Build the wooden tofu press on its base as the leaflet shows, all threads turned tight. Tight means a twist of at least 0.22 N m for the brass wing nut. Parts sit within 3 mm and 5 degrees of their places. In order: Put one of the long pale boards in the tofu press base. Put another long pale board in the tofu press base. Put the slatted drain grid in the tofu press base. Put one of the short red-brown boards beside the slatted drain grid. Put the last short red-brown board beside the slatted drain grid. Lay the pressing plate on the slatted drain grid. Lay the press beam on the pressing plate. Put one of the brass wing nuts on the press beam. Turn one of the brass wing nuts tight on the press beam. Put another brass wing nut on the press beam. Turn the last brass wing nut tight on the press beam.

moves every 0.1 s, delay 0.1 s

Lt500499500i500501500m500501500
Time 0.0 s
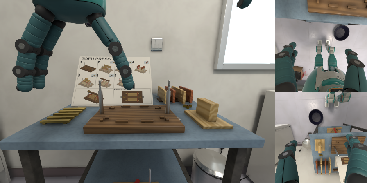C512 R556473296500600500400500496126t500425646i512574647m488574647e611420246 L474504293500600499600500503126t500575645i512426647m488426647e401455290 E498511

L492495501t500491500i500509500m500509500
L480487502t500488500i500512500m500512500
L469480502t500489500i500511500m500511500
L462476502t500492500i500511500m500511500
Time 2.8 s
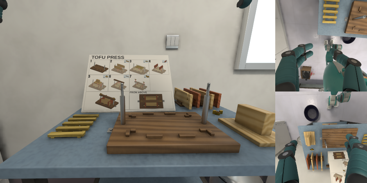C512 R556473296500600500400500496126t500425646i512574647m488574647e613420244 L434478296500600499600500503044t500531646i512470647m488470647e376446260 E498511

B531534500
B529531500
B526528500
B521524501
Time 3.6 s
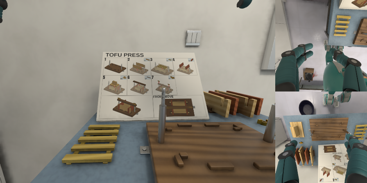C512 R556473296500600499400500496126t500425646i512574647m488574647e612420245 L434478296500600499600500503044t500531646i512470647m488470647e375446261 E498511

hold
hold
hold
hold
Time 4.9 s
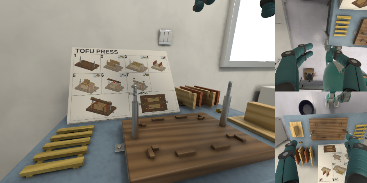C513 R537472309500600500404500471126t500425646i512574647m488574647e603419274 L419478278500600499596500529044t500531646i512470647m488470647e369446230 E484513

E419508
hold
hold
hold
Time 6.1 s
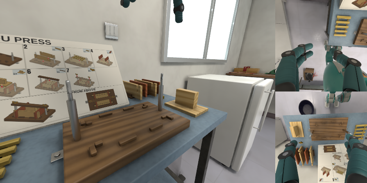C515 R508471317500600500420500441126t500425646i512574647m488574647e582419307 L407477249500600499581500559044t500531646i512470647m488470647e376445186 E464515

R507496507501503502500e508501497
R509496509501503502500e510501496
R510495511502504502500e510503496
R512494512502505502500e512504497
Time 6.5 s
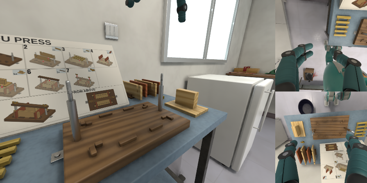C515 R510470320498600501417499444126t500425646i512574647m488574647e585419306 L407477249500600499581500559044t500531646i512470647m488470647e376445186 E464515

R514494513501505502500e514506497
R516494514501506503500e515507497
R517496516501506503500e516509497
R517495516501506504500e516510497
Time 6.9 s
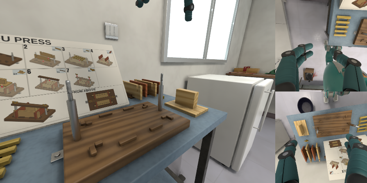C515 R516467326495600503413497450126t500425646i512574647m488574647e591422305 L407477249500600499581500559044t500531646i512470647m488470647e376445186 E464515

R518497516501506504500e516512499
R518498516500506504500e516514500
R517500515499506504500e514515501
R515503515499505504500e513517503
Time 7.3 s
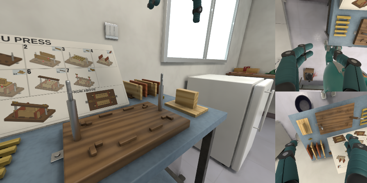C515 R524466333488599505409491458126t500425646i512574647m488574647e598427304 L407477249500600500581500559044t500531646i512470647m488470647e376445186 E464515

R514504515498504504500e511518505
R512506514497503504500e509519506
R508509513497502504500e507520508
R505509512497501503500e504520510
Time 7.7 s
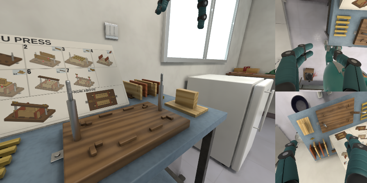C515 R530467340482598502408484465126t500425646i512574647m488574647e603435307 L407477249500600499581500559044t500531646i512470647m488470647e376445186 E464515

R501510511497501502500e501519513
R498512510497500502500e498520514
R494512509497498501500e494515514
R490511507497497500500e490514516
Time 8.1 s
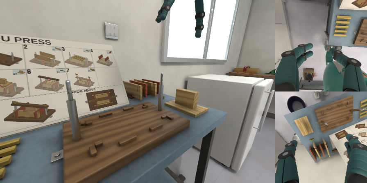C515 R530473345477597497408478466126t500425646i512574647m488574647e603446313 L407477249500600499581500559044t500531646i512470647m488470647e376445186 E464515

R486510506497496500500e487514518
R485510505498495499500e485510517
R484508504499495498500e484506515
R482506503499495497500e482504515
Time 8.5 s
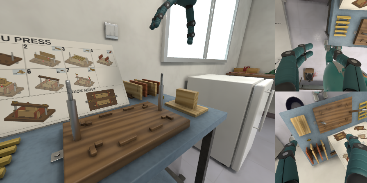C515 R525476347478597493410477462126t500425646i512574647m488574647e598450319 L407477249500600499581500559044t500531646i512470647m488470647e376445186 E464515

R481504502500494497500e480503515
R481502501501494497500e481498512
R482502500501495496500e481497511
R484500500502495496500e480495510
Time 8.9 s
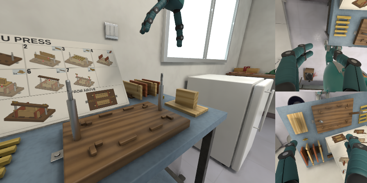C515 R518478348483598491413481455126t500425646i512574647m488574647e590450325 L407477249500600499581500559044t500531646i512470647m488470647e376445186 E464515

R484499499503495495500e482494508
R485498499503496495500e481492507
R487496499503496496500e484491505
R489497499503496496500e486493504
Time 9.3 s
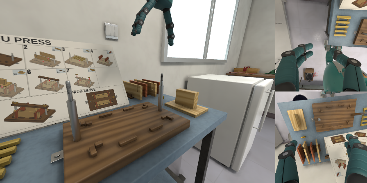C515 R511478348491599493415489448126t500425646i512574647m488574647e581448329 L407477249500600499581500559044t500531646i512470647m488470647e376445186 E464515

R490496500503497496500e487492503
R492497500503498496500e489493502
R493496499503498497500e492491500
R495497499502498498500e493492500
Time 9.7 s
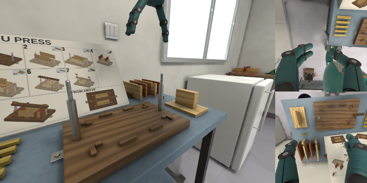C515 R507477348497600497417496444126t500425646i512574647m488574647e575444330 L407477249500600499581500559044t500531646i512470647m488470647e376445186 E464515

R496497500502499498500
R498498500501499499500
R499500500
R500500500500500500500
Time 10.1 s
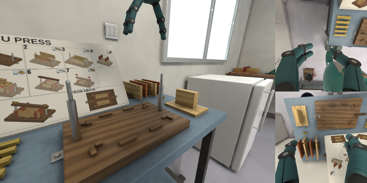C515 R505476348500600500418500442126t500425646i512574647m488574647e573442330 L407477249500600499581500559044t500531646i512470647m488470647e376445186 E464515

R500500500
hold
hold
R502509514t500506500i500494500m500494500 L501500498
R504518529t500512500i500488500m500488500 L502500496
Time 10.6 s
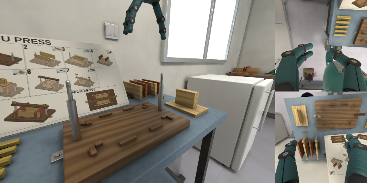C515 R505476348500600500419500442126t500425646i512573647m488573647e573442330 L407477249500600499581500559044t500531646i512470647m488470647e376445186 E464515

R504525539t500511500i500489500m500489500 L502500497
R501527542t500509499i500490499m500490499
R498529543t500507500i500489500m500489500
R493530542t500506500i500489500m500489500
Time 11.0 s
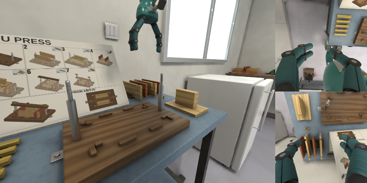C515 R506487365500600499418500442102t500439646i512559647m488559647e571447332 L408477248500600499581500559044t500531646i512470647m488470647e376445185 E464515

R487530540t500506500i500488500m500488500
R481530537t500507500i500489500m500489500
R472529532t500507500i500489500m500489500
R467528527t500508500i500488500m500488500
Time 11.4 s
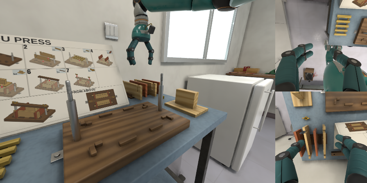C515 R500500382500600499418499442081t500447646i512545647m488545647e559453336 L408477248500600499581500559044t500531646i512470647m488470647e376445185 E464515

R468527523t500509500i500488500m500488500
R473528518t500509500i500488500m500488500
R482528511t500509500i500488500m500488500
R491525506t500510500i500488500m500488500
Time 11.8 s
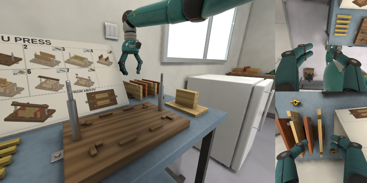C515 R487514391500600499418500442054t500458646i512529647m488529647e538461337 L408477248500600499581500559044t500531646i512470647m488470647e377445185 E464515

R497515502t500512500i500494500m500494500
Rt500512500i500495500m500495500
R500500500t500513500
Rt500510497i500490497m500490497
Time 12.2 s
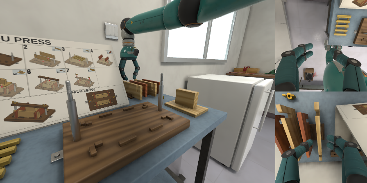C515 R486518392500600500418500442034t500471646i512522647m488522647e537463338 L408477248500600499581500559044t500531646i512470647m488470647e376445185 E464515

Rt500504500i500499500m500499500
R500501500t500502500
R502509503
R503517506
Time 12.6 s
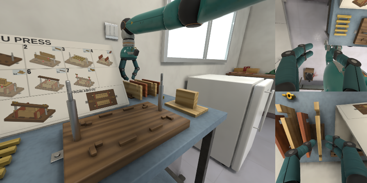C515 R486518392500600500418500442025t500478645i512520647m488520647e537463338 L408477248500600499581500559044t500531646i512470647m488470647e376445185 E464515

R502521504
R500519501500499500500
R500512500
hold
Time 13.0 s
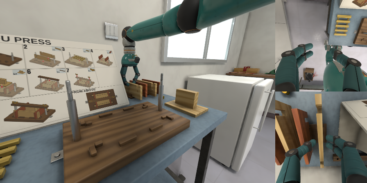C515 R487526393500600500419500442025t500478645i512520647m488520647e536467338 L408477248500600499581500559044t500531646i512470647m488470647e376445185 E464515

hold
Rt500504500i500495500m500495500
Rt500505500
Rt500505500i500494500m500494500
Rt500505500i500494500m500494500
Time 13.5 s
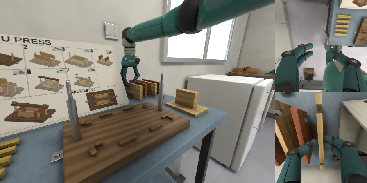C515 R487527393500600500419500442017t500482645i512517647m488517647e536467338 L408477248500600499581500559044t500531646i512470647m488470647e376445185 E464515

Rt500505500i500494500m500494500
Rt500505500i500494500m500494500
Rt500499500i500499500m500497500
Rt500516492i500487494m500487494
